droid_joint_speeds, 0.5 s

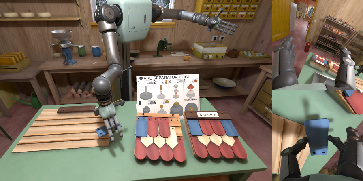R joints 18 4 50 93 -27 -107 -12, 457 -526 122, 8 0 -100, 98 -19 7, 52, tips 0 -35 144, 23 83 143, 0 34 146, -23 87 141. L joints 51 86 -54 123 -2 -4 -166, 626 264 542, 84 -54 -7, -50 -81 30, 126, tips 0 76 145, 23 -74 147, 0 -74 147, -23 -74 147. Torso joints 897. Base. Camera 902 -771 654, -60 59 -54, 70 72 0

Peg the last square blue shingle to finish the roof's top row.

[0.05, 0.12, -0.59, -0.16, 0.65, 0.01, 1.27, 0.71, 0.000, -0.002, 0.002, 0.000, -0.010, 0.003, 0.000, 0.002, 0.000, 0.000, 0.000, 0.000, 0.00, 0.00, 0.00, 0.00, 0.00, 0.00, 0.00, 0.00, 0.000, 0.000, 0.000, 0.000, 0.000, 0.000, 0.000, 0.000, 0.000, 0.000, 0.000, 0.000, 0.000, 0.000, 0.000, 0.000]
